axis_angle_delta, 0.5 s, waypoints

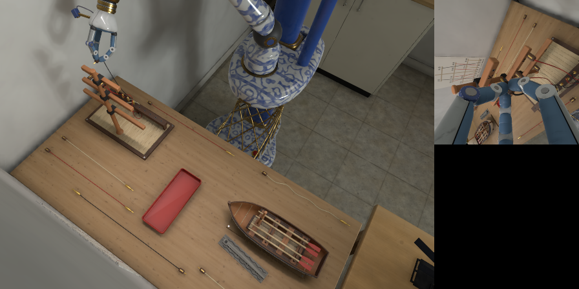R 542 -397 355, 68 14 -72, -73 7 -68, 4, tips 0 -5 144, 12 5 145, -11 4 146. Base. Camera 964 316 1152, -42 -22 -88, -55 83 6

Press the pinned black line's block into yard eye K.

position: 2.0 0.1 0.2; rotation: -0.95 0.28 -0.16 7.4; thumb: 0.0 0.1 0.0; index: -2.3 -0.4 -1.4; middle: 2.4 -0.3 -1.4
base: 0.0 0.0 0.0
